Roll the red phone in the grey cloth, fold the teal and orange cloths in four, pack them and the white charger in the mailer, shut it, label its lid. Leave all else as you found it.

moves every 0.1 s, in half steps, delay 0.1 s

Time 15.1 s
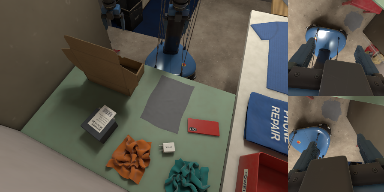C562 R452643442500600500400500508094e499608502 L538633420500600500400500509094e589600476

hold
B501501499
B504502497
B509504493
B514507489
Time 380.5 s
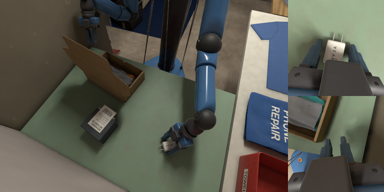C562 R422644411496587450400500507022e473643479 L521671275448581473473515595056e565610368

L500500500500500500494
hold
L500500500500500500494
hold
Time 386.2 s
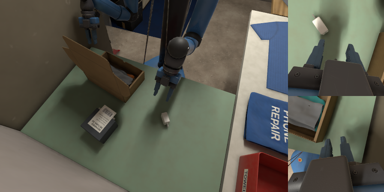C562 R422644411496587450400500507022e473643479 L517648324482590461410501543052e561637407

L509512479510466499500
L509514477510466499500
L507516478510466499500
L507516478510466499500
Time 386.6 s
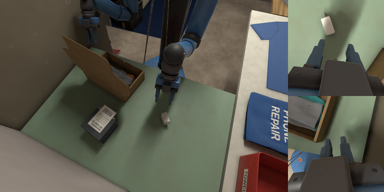C562 R422644411496587450400500507022e473643479 L519651320492593465402499519052e558634402

L506518476510466499500
L506520476510466499500
L504520476510466499500
L504520476510466499500
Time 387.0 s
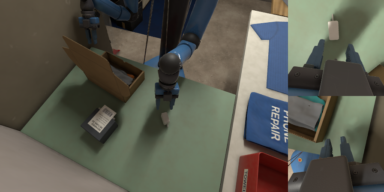C562 R422644411496587450400500507022e473643479 L520655314501596471400499492052e555630396

L503516480508474499500
L501512486506482500500
L501506492502490500500
hold
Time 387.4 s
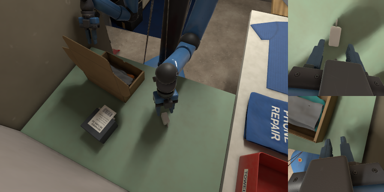C562 R422644411496587450400500507022e473643479 L520658311506597477403500477052e553627392

hold
hold
L500508498
L502520494
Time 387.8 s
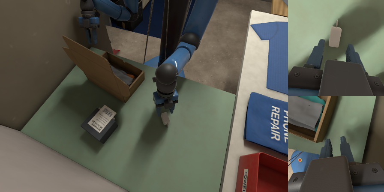C562 R422644411496587450400500507022e473643479 L520659311506597476403500477052e553627391

L503532492
L505540490
L505542488
L503540488
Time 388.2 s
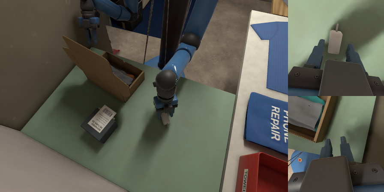C562 R422644411496587450400500507022e473643479 L521666309506597476403500477052e554627392

L501532492
L502520496
L502510498
hold
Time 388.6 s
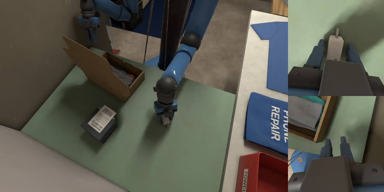C562 R422644411496587450400500507022e473643479 L522672307506597476403500477052e554627391

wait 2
L500500500500500500460
L500500500500500500460
L500498500500500500460
hold
L500500500500500500462
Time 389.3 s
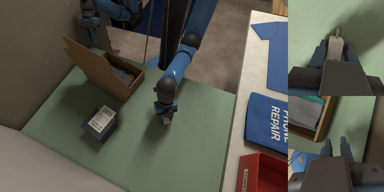C562 R422644411496587450400500507022e473643479 L522672307506597476403500477032e554627391

L500500500
hold
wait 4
L500494500
L500488502
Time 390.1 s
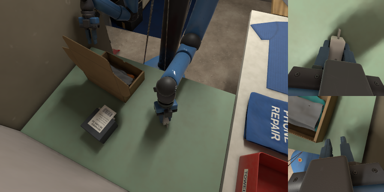C562 R422644411496587450400500507022e473643479 L522672307506597476403500477031e554627391

L498480502
L498474504
L498472506
L497472510500502500500
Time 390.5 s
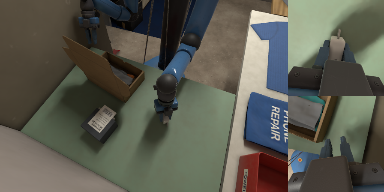C562 R422644411496587450400500507022e473643479 L521667307506597476403500477031e554627391

L495470514498508502500
L491468521496514504500
L486466533494520504500
L481464545492522506500
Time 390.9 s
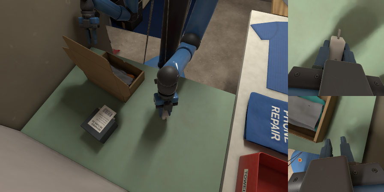C562 R422644411496587450400500507022e473643479 L520661311502597474401497485031e554628393

L476464556492522506500
L470464560492522506500
L464468558492522506500
L459474551492524505500
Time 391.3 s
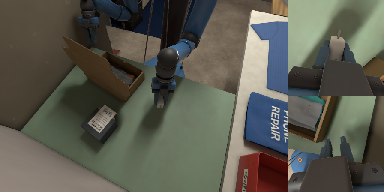C562 R422644411496587450400500507022e473643479 L513653325491594468400492505031e556634404

L454480539494524504500
L450484531498522504500
L444486528500520500500
L440488526500520498500
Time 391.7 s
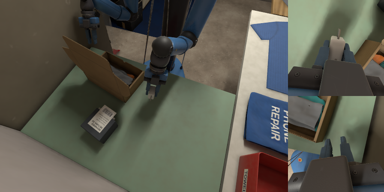C562 R422644411496587450400500507022e473643479 L502649332483593467403490522031e553634406

L438490528500522500500
L436492530500522500500
L436494530500520498500
L436494530500520498500
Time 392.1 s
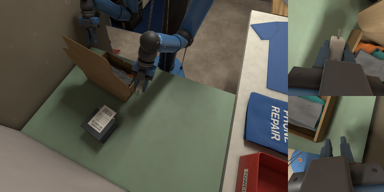C562 R422644411496587450400500507022e473643479 L489647338480593470407491535031e549633406

L436496530502518498500
L438500530504514496500
L438500532504512494500
L440502534504512494500
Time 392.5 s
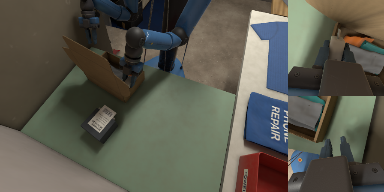C562 R422644411496587450400500507022e473643479 L475647345479594474412494546031e542630406

L446504532504510494500
L450506527504508494500
L459510523502506494500
L469516516502504494500
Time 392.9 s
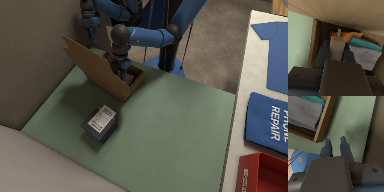C562 R422644411496587450400500507022e473643479 L462649352483596478415498553031e532625406

L477528510502502496500
L480536507502500496500
L488534505502500498500
L494524500502500498500
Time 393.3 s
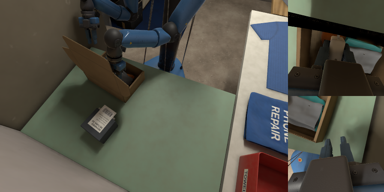C562 R422644411496587450400500507022e473643479 L458656353486597479415500553031e530623407

L500512498
L500502500
hold
hold
L500500500
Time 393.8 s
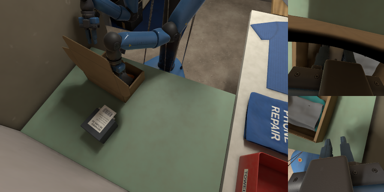C562 R422644411496587450400500507022e473643479 L458658353487597480415500553031e530623407

L500504500
L500508498
L500510498
L500508500
